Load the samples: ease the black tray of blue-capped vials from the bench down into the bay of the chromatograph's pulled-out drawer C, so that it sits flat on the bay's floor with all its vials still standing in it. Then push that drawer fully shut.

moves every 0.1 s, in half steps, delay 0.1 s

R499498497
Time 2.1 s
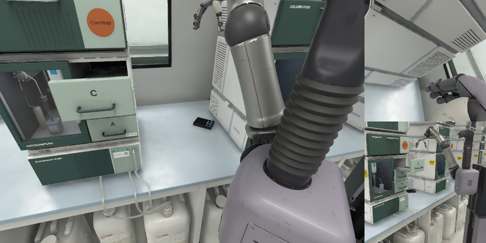C532 R522514430500600500414500551080t513490603i518589604m503590605r489590602e533509359

R498500499
R497504507502500501500
R492514525503500503500
R487526544506500507500e505504519
R478540567509502510500e508508529
R473554586513502511500e510510536
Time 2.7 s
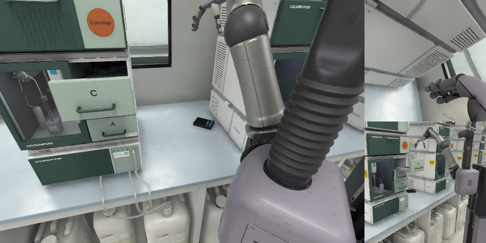C532 R520519438497600503414495552080t513490603i518589604m503590605r489590602e533510361

R466566603514506514500e510516545
R463580616517508517500e513518555
R458592628519512523500e515524560
R455604635520516525500e519528566
R457614638519522527500e522534569
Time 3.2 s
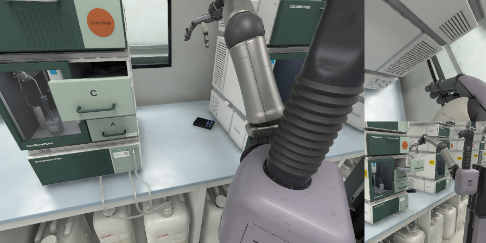C532 R513534460486598514419481555080t513490603i518589604m503590605r489590602e536514372

R459622637521528530500e525538572
R465628632519534529500e527544573
R472632626519542529500e530550572
R482634616515550527500e535554570
R496636604511558526500e538556567
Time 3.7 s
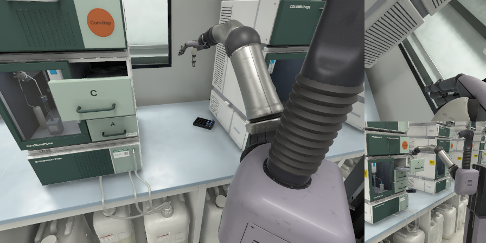C532 R506559488473591530439459568080t513490603i518589604m503590605r489590602e541523386

R512636589506562524500e542560564
R527636573501568520500e543562560
R540632557494570515500e548566553
R552628538489572511500e547564549
R563622520482572508500e550564543
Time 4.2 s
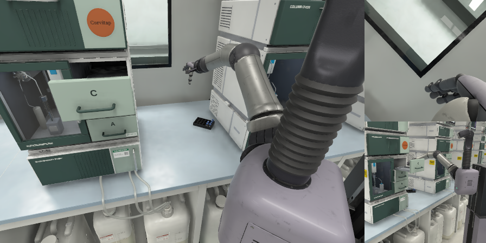C532 R511586503478588542480454586080t513490603i518589604m503590605r489590602e549534398

R569612506479570505500e547562538
R572598492477566504500e546556531
R571588478474562501500e544552526
R568576469473556498500e541550521
R563564465473550498500e538546517
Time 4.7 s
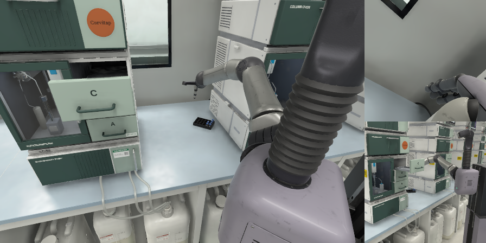C532 R525607502493594534523468592080t513490603i518589604m503590605r489590602e559545404

R558554463473544498500e534540513
R549544463475536497500e529534509
R541534467479530498500e523528507
R531524471484522498500e517522507
R521514478488516497500e512514503
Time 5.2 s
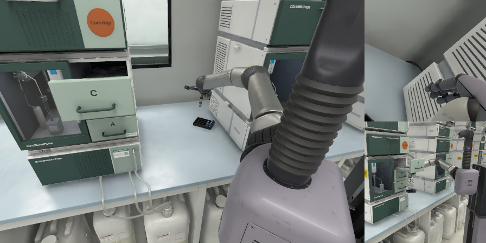C532 R535616495501598519545482587080t513490603i518589604m503590605r489590602e565552406

R512506485
R506502491
hold
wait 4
R500496496
hold
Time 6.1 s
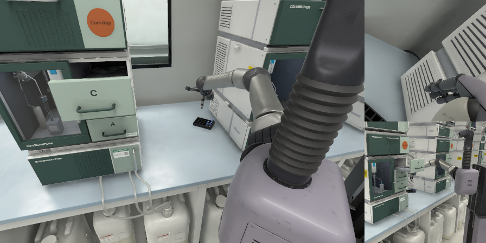C532 R537617493502599516548485586080t513490603i518589604m503590605r489590602e565553406

hold
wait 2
R499502497e500508500
R499516497e500520500
R499536497e497538501
R501554498e497552501
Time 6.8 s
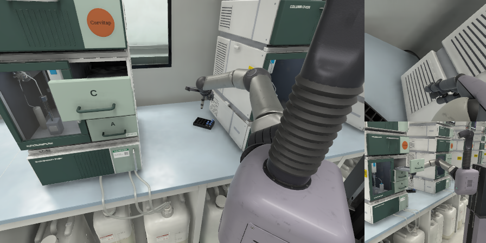C532 R537619493502599516548485586080t513490603i518589604m503590605r489590602e566555406

R501564498e497560501
R501562498e497562501
R499552497e500560500
R499534497e503546499
hold
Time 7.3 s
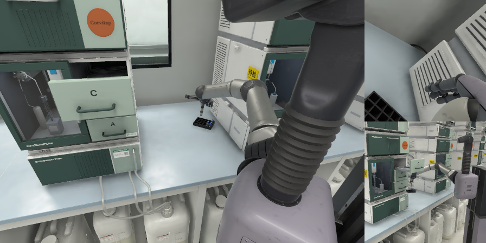C532 R537631493503599516548485586080t513490603i518589604m503590605r489590602e565566406

hold
hold
hold
R502504501497500501500
R503510503494498500500
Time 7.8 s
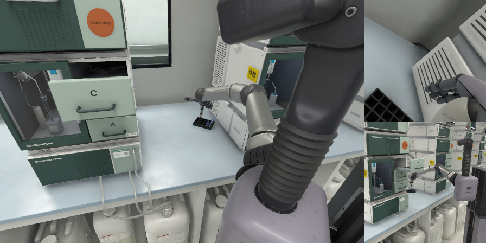C532 R537632493502599516548485586080t513490603i518589604m503590605r489590602e566568406

R503520508488496497500
R504528512484494496500
R504538517479494494500
R507548520476494495500
R506560517478494496500
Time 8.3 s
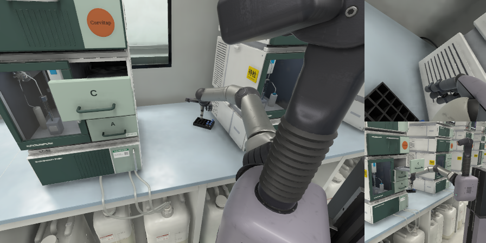C532 R538640496505600503545495589080t513490603i518589604m503590605r489590602e559573408

R504566512484494498500
R504564506490496498500
R502556501
R503544499
R501532498
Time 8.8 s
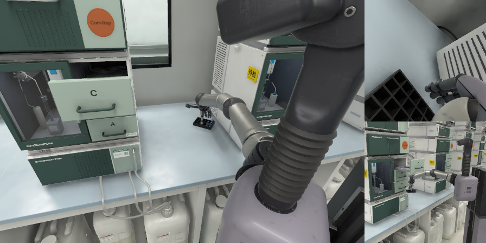C532 R539651497506600497543501590080t513490603i518589604m503590605r489590602e551584409

R501518498
hold
hold
Rt500504501i500496501m500496500r500496500
Rt500508501i500491501m500494500r500493500
Rt500506502i500497501m500498500
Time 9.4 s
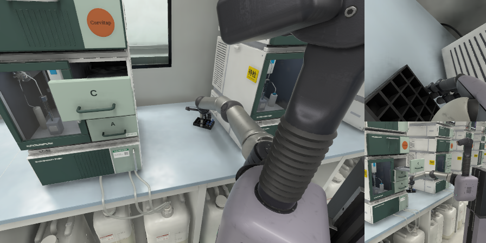C532 R539653497506600497543500590080t513492604i518586605m503588605r490587602e550586409

Rt500516503i500492502m500495501r500494500
Rt500524503i499487503m500493501
Rt501525502i499485502
Rm500494500r500496501
R499492497i500486502
R499484497
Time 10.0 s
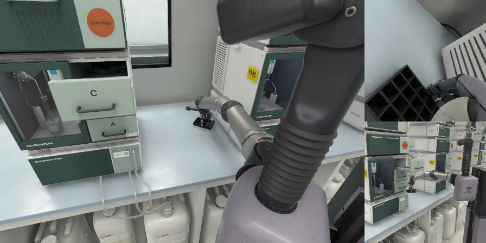C532 R539653497506600497543501590075t513496605i517583606m503583606r489583602e550586409

R499470497t500523502
R501460496
R501452496
R501450496
R500456496
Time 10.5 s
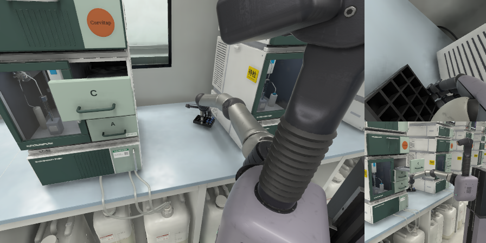C532 R539647497506600497543500590075t513496605i517583606m503583606r489583602e552581409

R499464497
hold
hold
hold
Rt498523502
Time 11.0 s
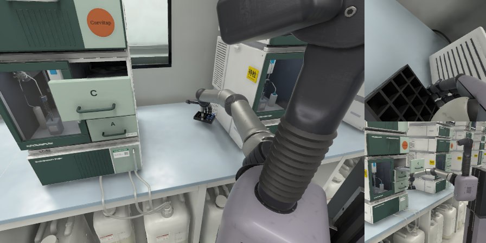C532 R539642498506600497543500590075t513496605i517583606m503583606r489583602e553579409

hold
R500496496
hold
hold
hold
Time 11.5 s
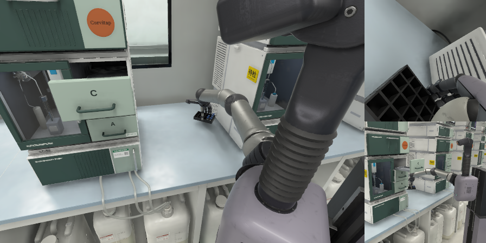C532 R538642497506600497543500590075t512496605i518583606m503583606r489583602e553579409

R495490490500498500500
R488482480500496500500
R475470464500492500500e538464496
R466458450500488500500e549452491
R454444432500484500500t501523502e559444487
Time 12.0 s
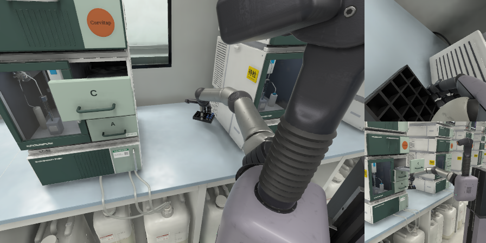C532 R535638492506600497539500592075t512496605i518583606m503583606r489583602e558573408

R442432417500482500500e559442482
R434422405500480500500
R430418399500478500500
R429414397500476500500
R430412395500474500500
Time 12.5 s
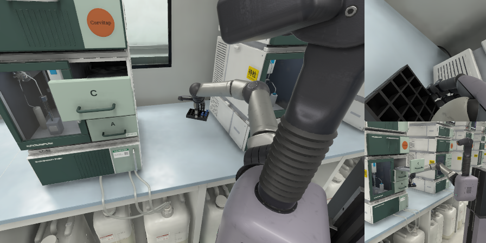C532 R523625476506600498527500596075t513496605i518583606m503583606r489583602e569562404

R431410396500472500500e528460477
R434410395498470499500e524464477
R436408395498468499500e520464478
R438406394499466497500e514462475
R440404395500464500500e512462475
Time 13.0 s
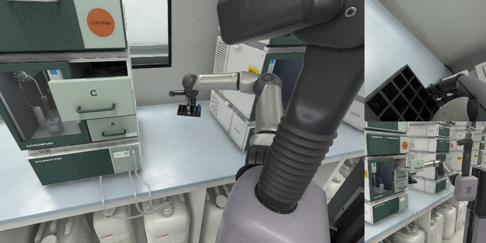C532 R508605454507600500504500600075t513496605i518583606m503583606r489583602e573554399

R443402394500462500500e512474481
R447400395500458500500e514494492
R451400395498456499500e509510504
R456398399498454499500e505518510
R462398401500452500500e496516511
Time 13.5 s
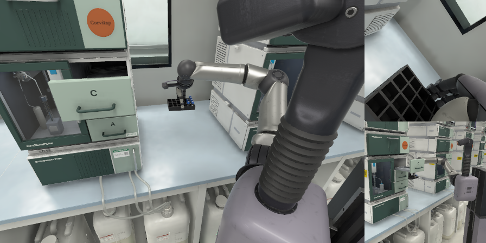C532 R499588436506600502478500598075t513496605i518583606m503583606r489583602e576552397

R466400405500450500500e491514512
R469402408500450500500e486510509
R476404413500450500500e479506509
R479406417500450500500e477498504
R482408420500450500500e480484496
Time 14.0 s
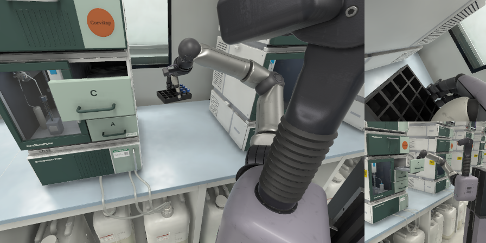C532 R492567417505600504443500582075t513496605i518583606m503583606r489583602e573554399

R481410422500450500500
R482410420500450500500
R481410422500450500500
R482410420500450500500
R481410422500448500500
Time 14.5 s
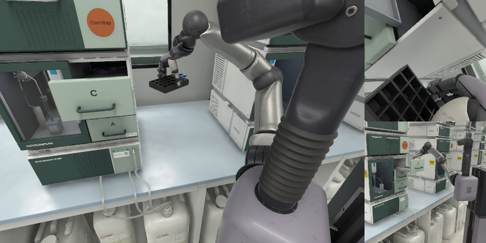C532 R489551403504600506421500561075t513496605i518583606m503583606r489583602e569547395

R482412420500448500500
R481412422500450500500e462460472
R477416422500450500500e455462472
R467422425500450500500
R451432429500450500500
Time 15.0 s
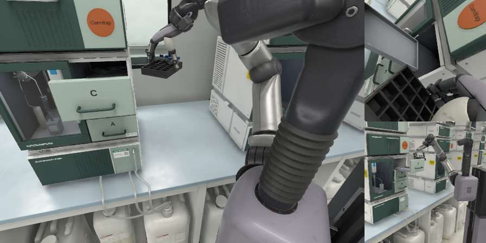C532 R483532386502600507404500526075t513496605i518583606m503583606r489583602e561538390

R432446432500450500500
R408464438500450500500
R388480445500452500500
R375496453500456500500
R371508462500460500500t499522502r501496501
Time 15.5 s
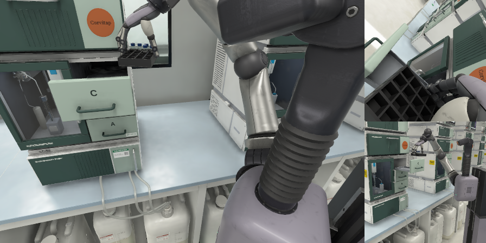C532 R464526376500600507400501494075t513496605i518583606m503583606r489583602e543533381

R382514471502466501500
R400514476501472503500
R424512481501480503500
R446508485499486502500
R469504492
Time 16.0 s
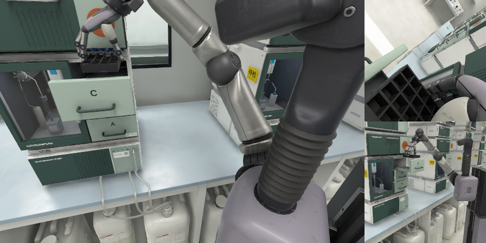C532 R447529372498600507403500478075t512496605i518583606m503583606r490583603e525534372

R485500494500496500500t500522502r500497500
hold
hold
hold
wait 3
R503498497
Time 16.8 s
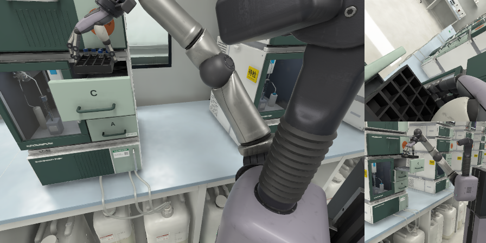C532 R445529372498600507403500476075t512496605i518583606m503583606r490583602e523534370

hold
hold
hold
hold
R498506499
R495516502
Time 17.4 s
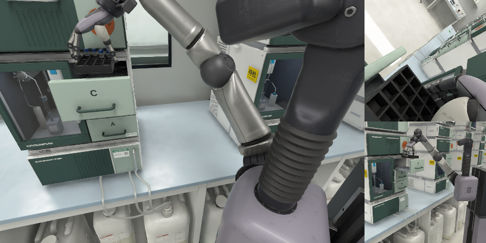C532 R445529372498600507403500476075t512496605i518583606m503583606r490583602e523534371

R490532505
R484544507
R484556509t501521502r500496501
R484566509
R487570506e520528549
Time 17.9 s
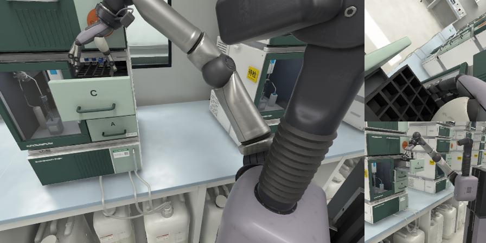C532 R442540374498600507403500476075t513496605i518583606m503583606r489583603e526537377

R492568503
R496560500
R498548499
R501538498
R501528496
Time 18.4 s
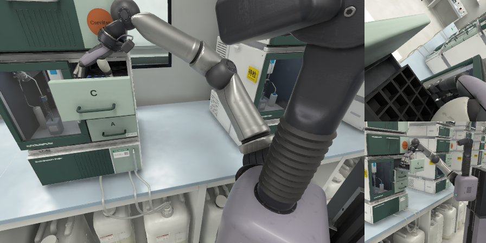C532 R441550375498600507403500476075t513496605i518583606m503583606r489583603e529541385

R501522496
R500518496
hold
hold
hold
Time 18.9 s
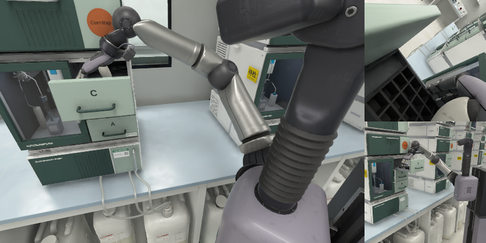C532 R441553374498600507403500476075t513495605i518583606m503583606r489583603e530542386

hold
Rt500511502i500494501m500497500r500499500
Rt501500500i500499500m500500501r500500501
R501502498t500499500i500501500m500502500r500502500
R501500498t500499500i500501500r500501500
hold
R501494498
R501486498
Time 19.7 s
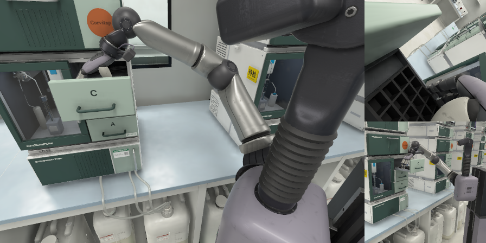C532 R441554374498600506403500476079t513494605i518585605m503585606r489585603e530542386

R501474498
R501456496
R503438493502502501500r500501500
R508418484506506500500t500499500i500501500m500501500r500502500
R517404472513512501500t500497499i500503499m500503500r500504500
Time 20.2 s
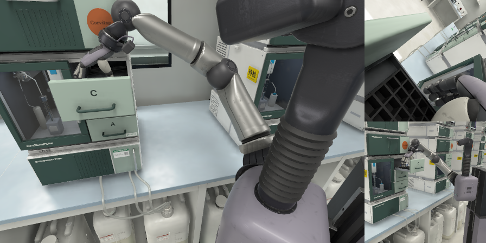C532 R442547375498600507403500476079t513493604i518585605m503585606r489585603e528539381

R533402455521518502500e501452438
R546410438527524502500t500497499i500502499m500503499r500503499
R558428418531528504500i500503499
R567446402531530504500
R570468388529528503500m500501500
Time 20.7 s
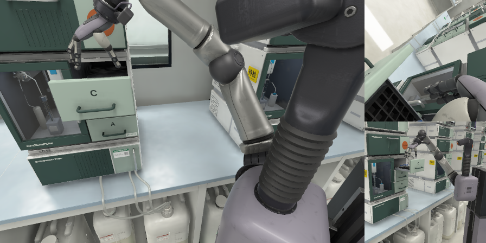C532 R449529365499598522400502490080t513490603i517587605m503589605r489590602e532529369

R571486380525524501500e550460449
R569502379523522501500e546466449
R566514386521520502500e541472451
R553538414517516500500e533482472
R537562444513512501500e518496503
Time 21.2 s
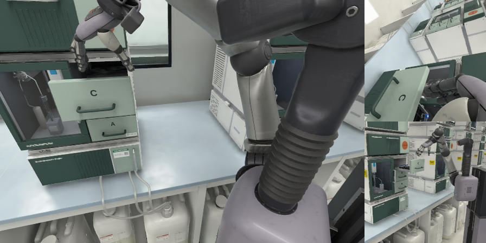C532 R463527342503592538400500507080t513490603i518589604m503590605r489590602e541522359

R517576479e508508529
R504576501e498516542
R497562512e494518543
R496546509e491518535
R498526506e493512523
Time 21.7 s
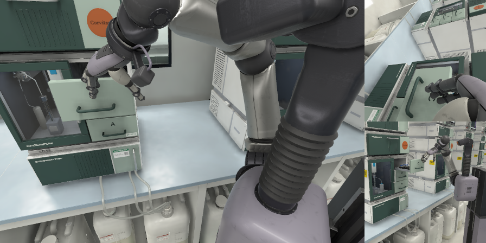C532 R466541339504591542401500511080t513490603i518589604m503590605r489590602e541524366

hold
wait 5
R498500499
hold
hold
R497500503
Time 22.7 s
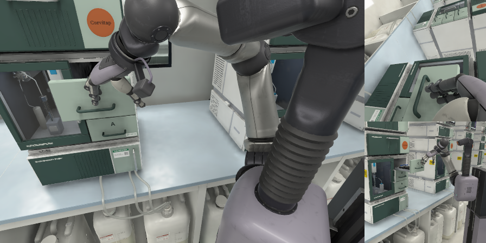C532 R466543340504591542401500511080t513490603i518589604m503590605r489590602e541525367

R496498509
R493496519
R492496525
R489496532
R489498539
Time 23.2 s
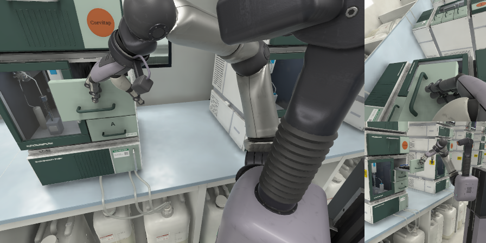C532 R464543344504591542401500511080t513490603i518589604m503590605r490589602e541525369

R487500551
R485500561
R482500568
R479500576r498501500e499520534
R479500582e497522535
